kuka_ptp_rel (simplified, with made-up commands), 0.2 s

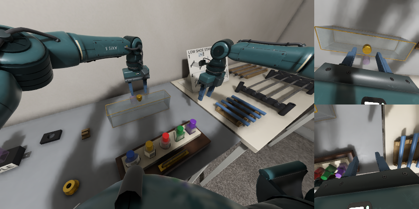R joints 113 57 -110 95 102 -89 15, 478 -321 153, -1 0 -100, 34 -94 0, 50. L joints 110 -3 -120 49 -54 82 55, 568 -4 159, 0 0 -100, -19 98 0, 57. Torso joints 412. Base. Camera 112 -15 460, 74 -14 -66, -18 -98 0

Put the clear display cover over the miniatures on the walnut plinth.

L: PTP_REL {A1 0.01, A2 0.03, A3 -0.01, A4 0.13, A5 -0.01, A6 -0.07, A7 0.08}
